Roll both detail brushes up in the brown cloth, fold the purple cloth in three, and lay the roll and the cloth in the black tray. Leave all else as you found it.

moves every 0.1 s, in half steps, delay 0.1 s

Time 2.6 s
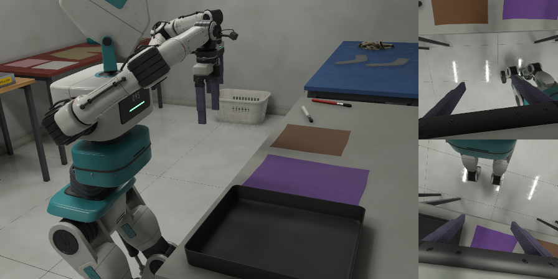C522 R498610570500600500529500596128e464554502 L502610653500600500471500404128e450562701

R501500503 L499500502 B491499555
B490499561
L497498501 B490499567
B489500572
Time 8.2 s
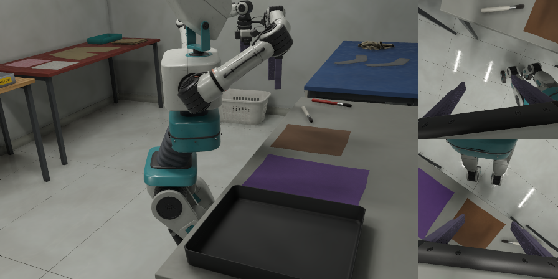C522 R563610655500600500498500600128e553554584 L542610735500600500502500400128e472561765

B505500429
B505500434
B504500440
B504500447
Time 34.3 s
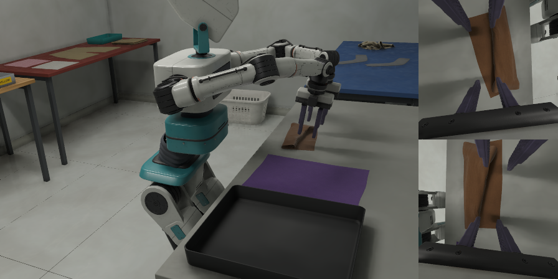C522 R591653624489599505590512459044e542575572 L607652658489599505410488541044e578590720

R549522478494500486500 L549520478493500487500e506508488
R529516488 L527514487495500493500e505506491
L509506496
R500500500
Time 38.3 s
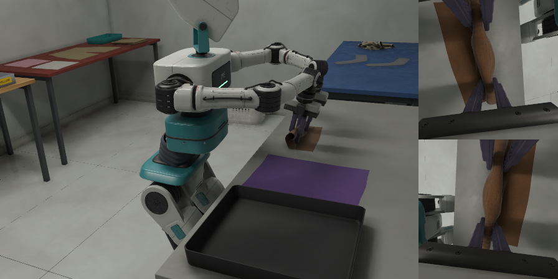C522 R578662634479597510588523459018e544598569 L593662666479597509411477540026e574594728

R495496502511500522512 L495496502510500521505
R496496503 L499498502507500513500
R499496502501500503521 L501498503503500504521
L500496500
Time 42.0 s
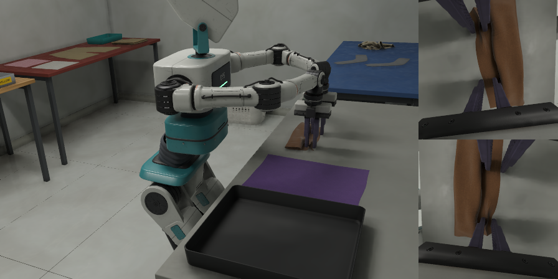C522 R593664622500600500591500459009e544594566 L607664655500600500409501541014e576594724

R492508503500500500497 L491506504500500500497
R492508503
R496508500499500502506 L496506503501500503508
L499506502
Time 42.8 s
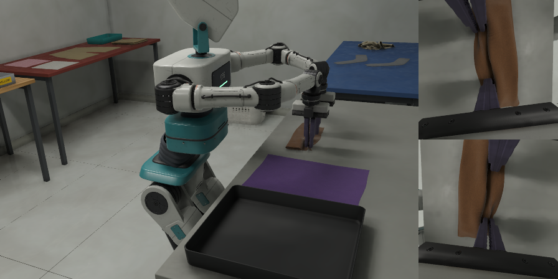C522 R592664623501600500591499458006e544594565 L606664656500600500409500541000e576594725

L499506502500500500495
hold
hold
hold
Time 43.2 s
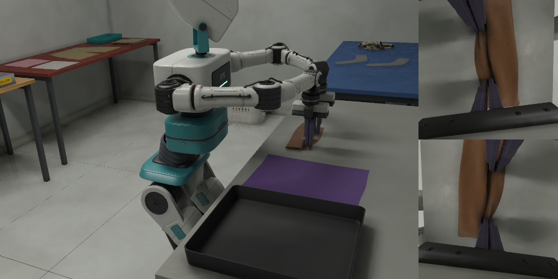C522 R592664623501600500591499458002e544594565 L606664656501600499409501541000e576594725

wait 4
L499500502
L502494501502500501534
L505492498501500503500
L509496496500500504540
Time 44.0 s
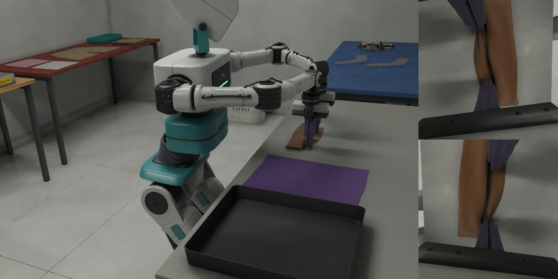C522 R592664623501600500591499458002e544594565 L606663656500600500409500541000e576593725

L509500496503500504500
L507502495503500504500
L505508498
L502512501500500500490
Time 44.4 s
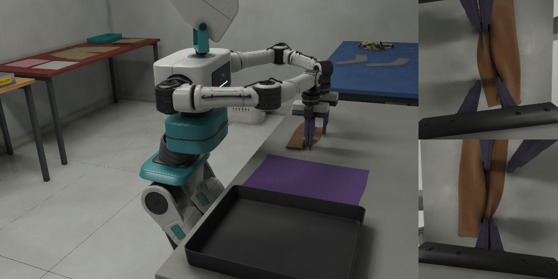C522 R592664623501600500591499458002e544594565 L608663655497600501409497541040e577593722

L499508502500500500500
L495506502501500503480
L491504504
L490504506501500503490
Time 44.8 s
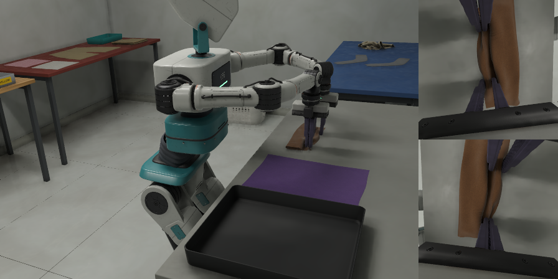C522 R592664623501600500591499458002e544594565 L607664655497600501409497541020e577594722

L487504507
L488504505501500503497
L491504504
L495506504
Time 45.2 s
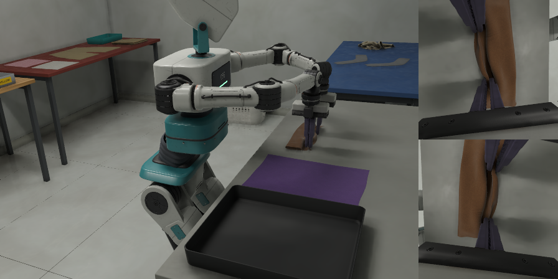C522 R592664623501600500591499458002e544594565 L605664656496600502409495541009e577594723

hold
hold
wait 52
R489482503 L494482503501500498500
R478458509 L485462508500500496500
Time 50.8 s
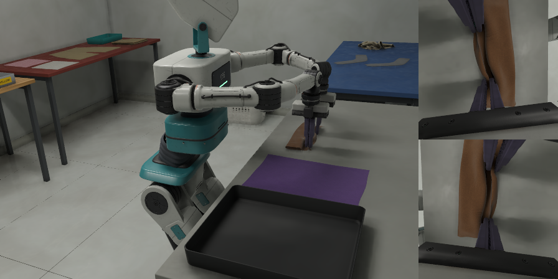C522 R592664623501600500591499458002e544594565 L605664657495600502409495541009e576594724

R460450517 L474454511497500494500
R446464526 L461464518497500494500
R446492526 L459488519
R452512523501500503520 L462510517500500500513
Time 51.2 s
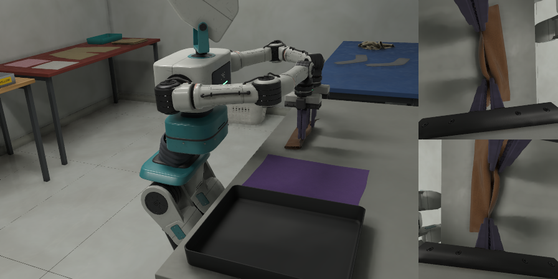C522 R584655626501600500591499458002e543590563 L599656659500600500409500541009e573591729

R471514512 L479512510
L494506503
R500502500
hold
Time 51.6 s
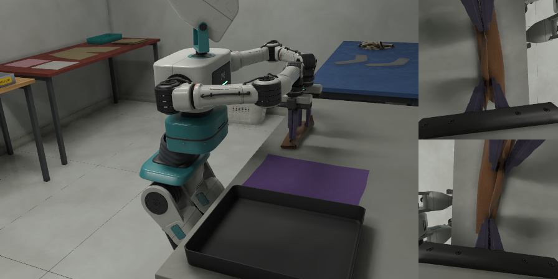C522 R577657629500600500591500458005e543590562 L594657662500600500409500541022e571592733

hold
R497500501 L497500501
R485504508 L485502508
R470506514 L470506514500500500503
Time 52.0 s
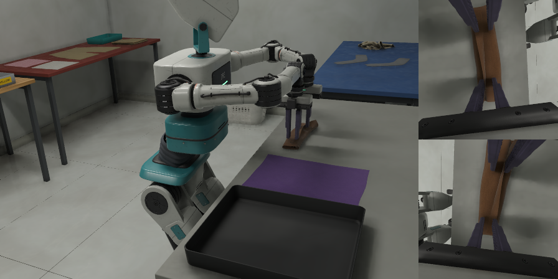C522 R577657630500600500591500458022e543590562 L594657662500600500409500541022e571592733

R464504517500500500503 L464506517e482496522
R465502516 L465502516
R470494514 L470494514
R477490510 L477490510
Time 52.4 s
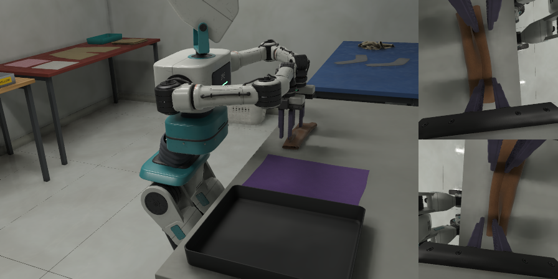C522 R570658633500600500591500458022e544591562 L587658665500600500409500541025e567592737

R487494504 L488494505
R497498501
L500500500
hold
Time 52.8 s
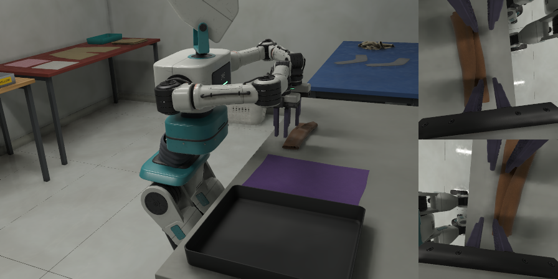C522 R567657634500600500591500458025e543590562 L584657666500600500409500541025e565592739

hold
hold
R525488504499500497540 L525488504499500497540
R551480506497500496540 L550478508497500496540
R555484497497500494540 L555484499497500494540
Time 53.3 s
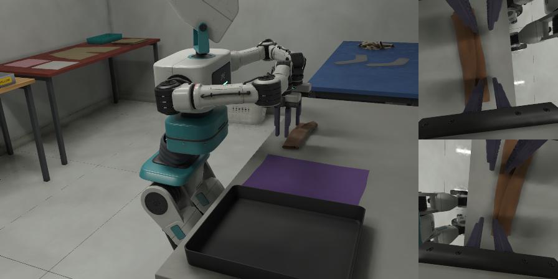C522 R569656634501600500591499458025e544589563 L586656666501600500409501541025e565591739

R545498487497500492540 L546498485497500492540
R527520487498498495540 L528520485498500495538
R513538493499500497524 L512538495
R504542500 L502542501
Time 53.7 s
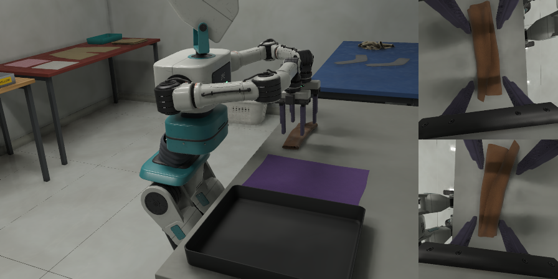C522 R579656633504600498591495458065e544589566 L595655665505600498409505541088e567592737

R499536502 L500534500498500499482
R496520503499500497500 L495520502497500496500
R492504503497500494482 L488506505497500492470
R492496503495500488500 L486498506495500488500
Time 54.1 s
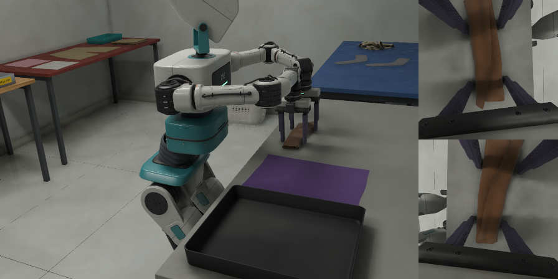C522 R579663633505600497591494458076e544592566 L595663665506600497409506541088e566594738

R494496503493498483474 L487496507494500486478
R495496504493500483500 L491496504492500485500
R494498503493500487490 L492496503494500486490
R495498502496500491490 L495498502496500491490
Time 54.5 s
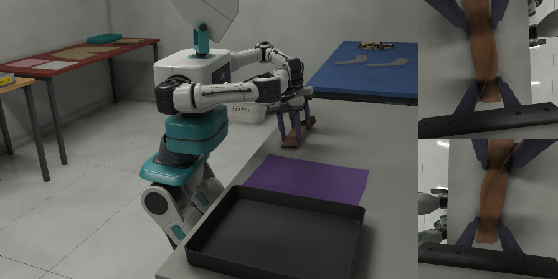C522 R577662634517598493589482459050e544589567 L593662666516598492410518541050e561595744

R495500502498500495490 L495502502498500495490
R495502502498500499490 L495502502498500499490
R495504502501500503482 L496504503501500503490
R496504503504500509500 L496504503504500509490
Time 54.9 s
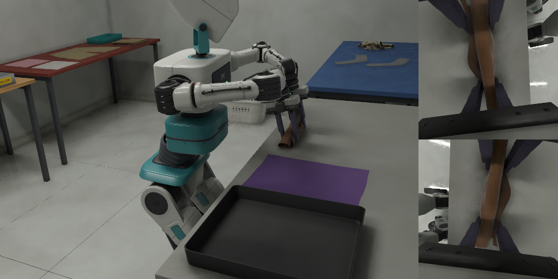C522 R576662634521597490588477460039e544588568 L591662667521597490411523540030e558595746

R497504501508500515490 L496506503506500514490
R497504501508500520500e499506493 L496506503510500521500e526490475
R497506501509500522500e500520496 L497508501511500522500
R497506501506500514500 L499508502508500515500
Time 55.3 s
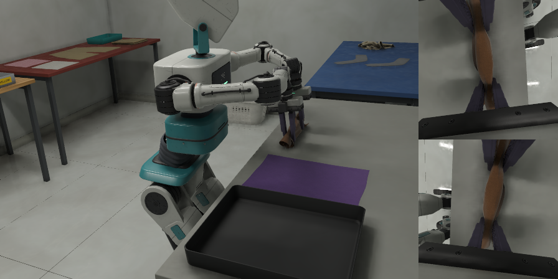C522 R576662634512599495590487458020e544590567 L590662667512599494410513541020e562594743

R497506501503498506500
R497506501501498503490
hold
hold
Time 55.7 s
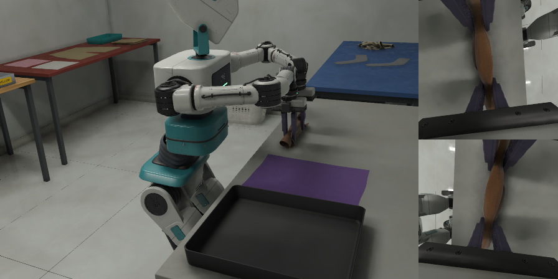C522 R575662634506600498591494458020e544592566 L591662667506600497409506542020e564594740

hold
R497502501506498514500 L496504503506498514500
R495500502510498528500 L496500503513498527500
R496500500514500534500 L497500501515500532500
R492502503515500532500 L495502504515500532500
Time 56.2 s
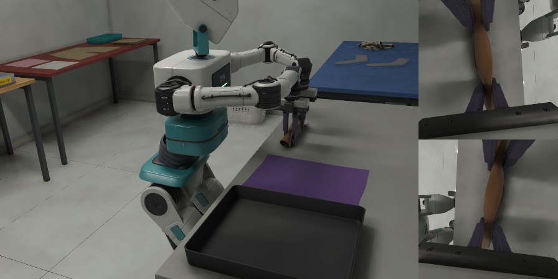C522 R575662635496600502591505458020e544594566 L590662667496600502409495541020e567594737

R491500504513498531500 L493500505515500532500
R492498503513498531500 L493498505516500531500
R493498501515500532500 L494498503516500531500
R496498500514500530511 L496496503514500530512
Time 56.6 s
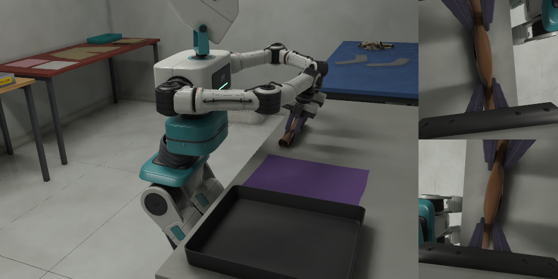C522 R574661635472595513586531460019e544599569 L589662668472595512413469539019e574594727

R496498500506498519500 L499496502509500518500
R497496501501498507522 L499496502504502505522
R500496500 L500496500
R506498497499500497505 L504496497500500500520
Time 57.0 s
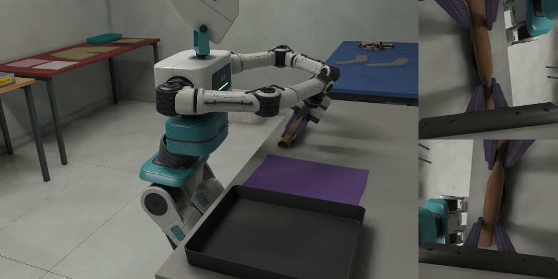C522 R573660636458589519581546463040e544602574 L588661668459589518419455537025e578595720

R506498497 L508496497
R509496496 L509496496
R509496496 L507496495
R511494497 L509494496499500497500
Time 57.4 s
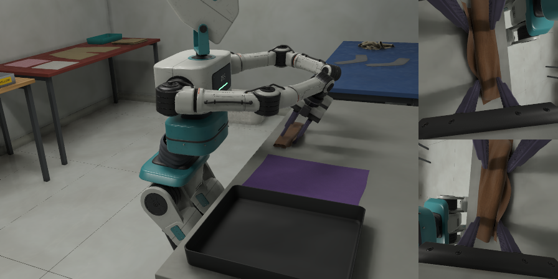C522 R574660635459589519581545463045e544601574 L589660668458589518419455537045e579595719

R517480493496500491500 L517480493496500491500
R520468492493500483500 L521468490492500485500e495478509
R513476493495500488500 L512476495495500488500e496482507
Le499494502
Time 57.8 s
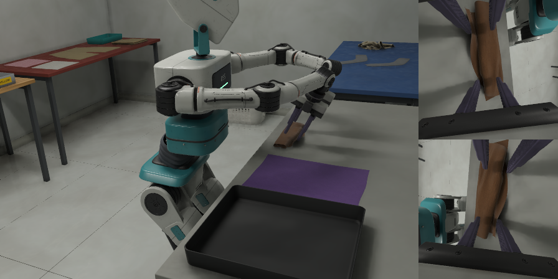C522 R578656634464592516584539462045e544597574 L593656666464592516416461538045e578593720

hold
hold
L500500500
R499500502499500497511 L500500500499500497515
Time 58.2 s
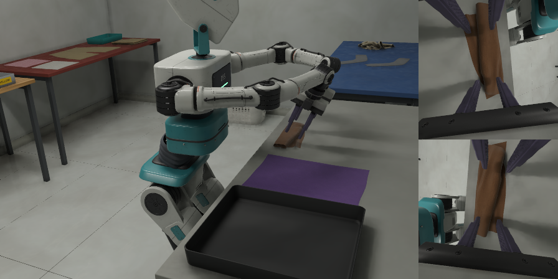C522 R578655633466593516584538462045e544596574 L593655666466593515416463538045e578592720

R494494503494500486500 L496496503494500486500
R488490505487500473514 L491490504487500473521
R483490507485500468500 L486490506485500468500
R482498509485500468500 L486498506485500468500
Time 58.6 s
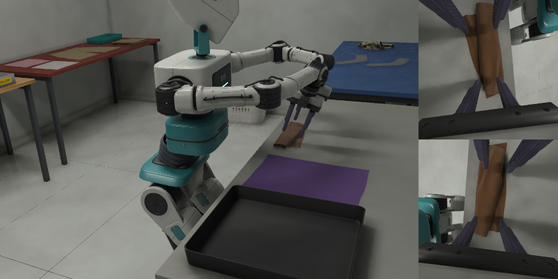C522 R577654634476596511588527460059e544594570 L592654666476597511412474540054e575591726

R486506506485500468500 L489506503485500468500
R488512505485500468500 L494512503484500469500
R491522504489500474500 L495522502488500476500
R496532503493500483500 L497532501491500482500
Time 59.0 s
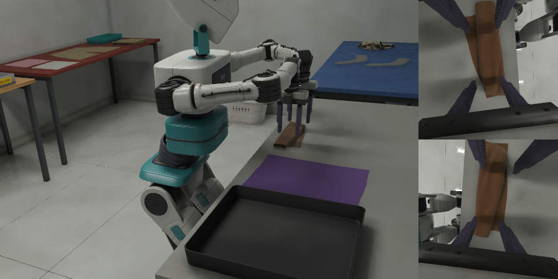C522 R574655635501600499591498458059e544588566 L590655667501600499409501541066e565592739

R502532501497500492500 L500534500
R500526500499500497494 L503526499499500497490
R503514499498500495500 L503514499498500495500
R503506499496500491487 L500504500496500491480
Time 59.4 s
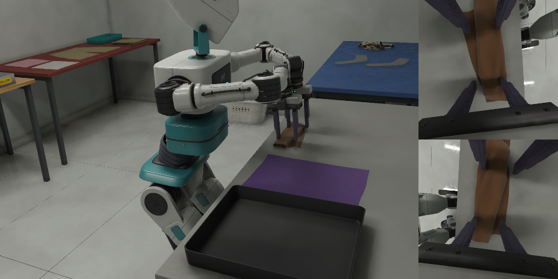C522 R573661635510599496590489459059e544589567 L590661668510599496409511541066e562594743

R505500498493500487500 L496500503493500487500
R505500498493500487480 L496500503493500487492
R504500497494500490500 L497500501496500491500
R498500499497500494490 L498500499498500495490
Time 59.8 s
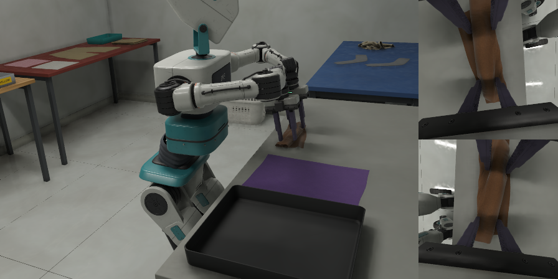C522 R574662635518598492589480459039e544587568 L589662668519598491411521540039e558595746

R497502501499500497490 L497502501499500497490
R497508501501500503490 L496508503501500503490
R497508501504500509490 L499510502504500509490
R500508500508500515490 L499514502507500517490
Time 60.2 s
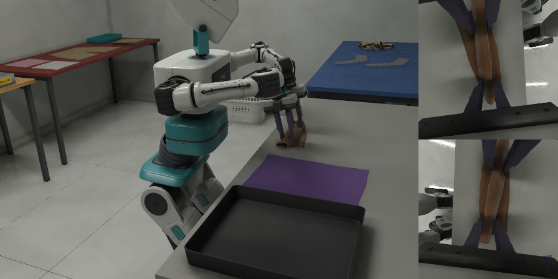C522 R574661635521597490588477459029e544586569 L589661668521597490412524540023e557595747

R502510501510500523500e500510491 L502516501510500523500e530492473
R502512501511500526500e501526489 L502518501511498526490
R498516499510500521490 L499514502509498522490
R498508499507500513490 L499512502506500514500
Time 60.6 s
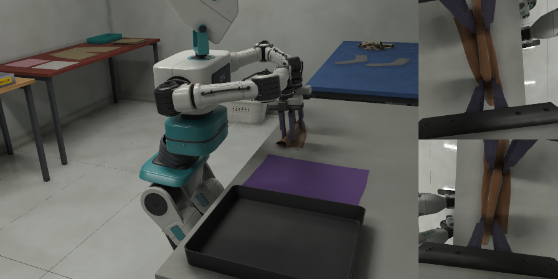C522 R574662635508600496590491458021e544589567 L590661667508600496409509541019e563593742

R497506501503500508490
L497512501503498504500
hold
hold
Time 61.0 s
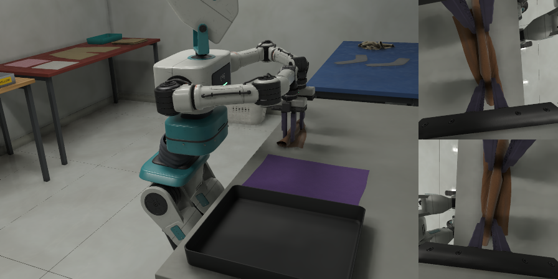C522 R575662635502600499591498458019e544591566 L590661667503600499409503542018e565593740

hold
hold
R502500501500500500500 L502502501500500500500
hold
R500502500 L500502500
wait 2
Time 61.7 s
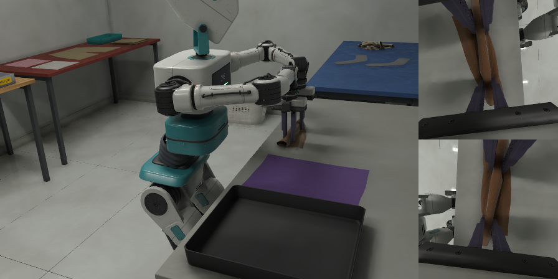C522 R575662635503600499591497458019e544591566 L590661667503600499409503542018e565593740

hold
R500500500 L500500500
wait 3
R500502500500500500510 L500504500500500500510
R498506499500500500504 L499510502499498502505
R497506501499500502500 L499512502501498503500
hold
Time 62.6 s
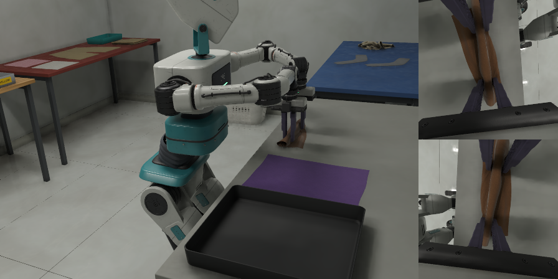C522 R574662635502600499591497458019e544591566 L589662668502600499409502541028e565593740

R498506499 L500502500500500500497
L500502500500500500490
R500502500
L500502500500500500504
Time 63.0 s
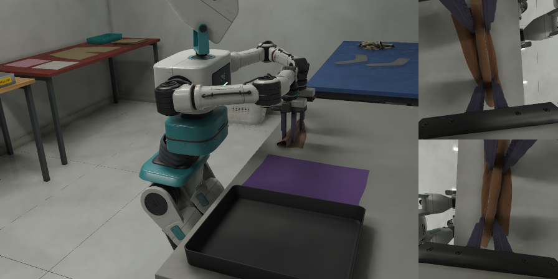C522 R574663635502600499591498458023e544591566 L590662668502600499409502542019e565593740

hold
hold
hold
L499502502
R500502500500500500490 L499502502500500500490
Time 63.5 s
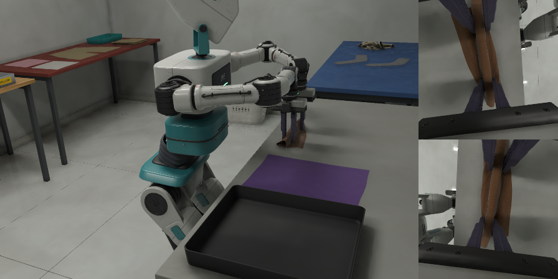C522 R574663635502600499591498458023e544591566 L589663668502600499409502542023e565593740

R500502500500500500490 L500502500500500500490
R500502500500500500490 L500502500502500501490
hold
R500502500500500500490 L500502500500498500491
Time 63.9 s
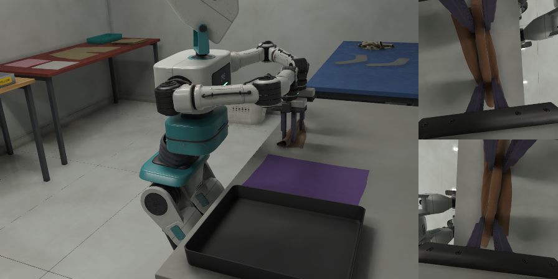C522 R574663635502600499591498458020e544591566 L589662668502600499409502542019e565593740

hold
R503502499502500501490 L504502497499500502491
R511500497503500504500 L512502495501500503500
R521500490 L521500490501498503500
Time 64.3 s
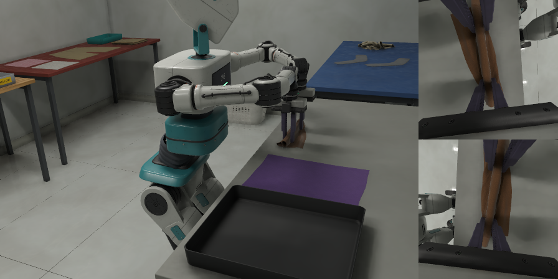C522 R574663635502600499591498458019e544591566 L589662668501600499409502542019e565593740

R532500485 L532500485
R538496483 L540498483
R538492483 L538494483
R530484486 L531484487
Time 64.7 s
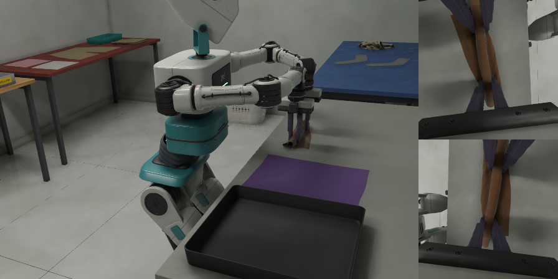C522 R581662632500600500591500458019e544592566 L596662665500600500409500542018e569593735

R521468490 L523468490
R513456493 L514456494
R506452497500500500500 L505450498
R500454500 L500456500
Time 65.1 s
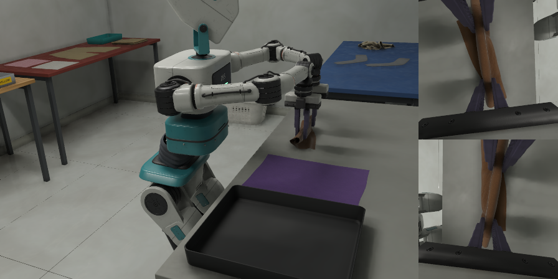C522 R586656630500600500591500458019e544589567 L601656662500600499409501542018e571591732

R499468502 L499468502
R497482501 L499482502502500501500
R500492500
hold
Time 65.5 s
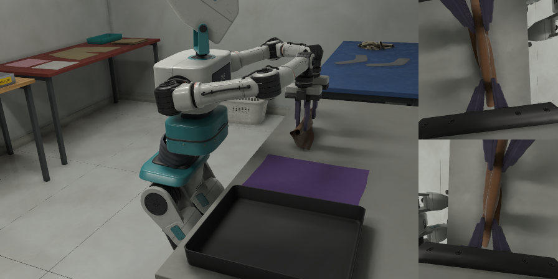C522 R586649630500600500591500458019e544585568 L601648663500600500409500542018e571589732

R500500500 L500500500
hold
R495504502498500495500 L496504503497498496500
R483510507494500486500 L485512508494498486500
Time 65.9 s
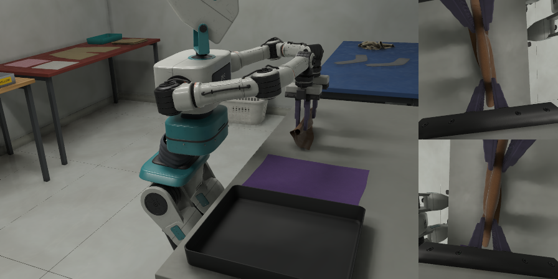C522 R586648630500600500591500458019e544585568 L601648663500600500409501542018e571589731

R470518514489500478500 L472520515491500478500
R464528517488500476500 L466528518488498476500
R462534517490500477500 L464536517489498478500
R462536517492500480500 L465538516492498480500
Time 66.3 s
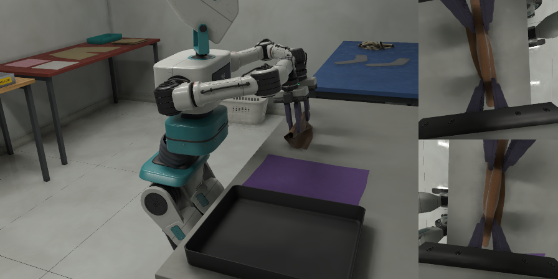C522 R579654633517598492589482459019e543583567 L594653666517598492411518541018e563592741

R465534516494500486500 L466536514494498486500
R469530516 L470530514
R475524514 L476524512
R482516509503500506500 L483518507502498505500
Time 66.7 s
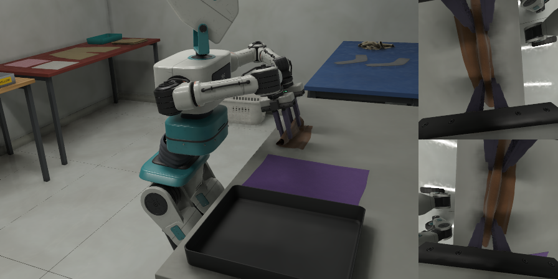C522 R572661636525596488587472460019e543584570 L587660669525596489413528540018e554595749

R491510504507500513500 L492512503505498512500
R499506502511500522500e501508489 L500506500510498523500e534490473
R503502499516500531500e501526476 L504504500514498530500
R503502499517500533500 L505504498515498532500
